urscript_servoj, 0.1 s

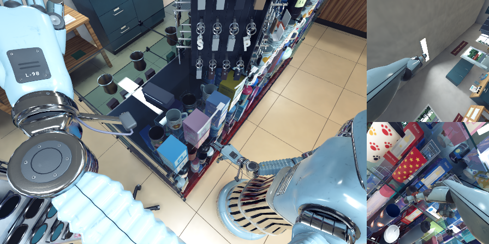R joints -8 9 -45 91 -66 -53 77, 394 -60 363, 24 -16 -96, 96 -9 26, 84, tips 76 60 112, 26 167 122, 7 154 127, -9 58 72, -21 59 66. L joints 145 72 -137 58 -146 -25 -91, 665 289 1260, 80 -17 -57, -47 40 -79, 54, tips 57 -141 61, 29 -204 87, 5 -218 91, -20 -206 88, -45 -176 76. Torso joints 507. Camera 301 339 1428, 35 -34 -87, -76 -64 -5
servoj([-0.1430, 0.1592, -0.7871, 1.5908, -1.1478, -0.9286, 1.3374]) # right
rq_move(57) # right
set_thumb([0.076, 0.060, 0.112]) # right
set_index([0.026, 0.167, 0.122]) # right
set_middle([0.007, 0.154, 0.127]) # right
set_ring([-0.009, 0.058, 0.072]) # right
set_little([-0.021, 0.059, 0.066]) # right
servoj([2.5361, 1.2599, -2.3894, 1.0066, -2.5518, -0.4397, -1.5815]) # left
rq_move(127) # left
set_thumb([0.057, -0.141, 0.061]) # left
set_index([0.029, -0.204, 0.087]) # left
set_middle([0.005, -0.218, 0.091]) # left
set_ring([-0.020, -0.206, 0.088]) # left
set_little([-0.045, -0.176, 0.076]) # left
set_torso([0.507])

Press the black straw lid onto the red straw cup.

servoj([-0.1321, 0.1184, -0.8001, 1.5250, -1.1547, -1.0106, 1.4904]) # right
rq_move(58) # right
set_thumb([0.077, 0.060, 0.112]) # right
set_index([0.025, 0.167, 0.123]) # right
set_ring([-0.010, 0.058, 0.073]) # right
set_little([-0.019, 0.059, 0.066]) # right
servoj([2.5365, 1.2605, -2.3901, 1.0060, -2.5521, -0.4410, -1.5809]) # left
rq_move(128) # left
set_middle([0.005, -0.217, 0.092]) # left
set_ring([-0.020, -0.205, 0.089]) # left
set_little([-0.045, -0.176, 0.077]) # left
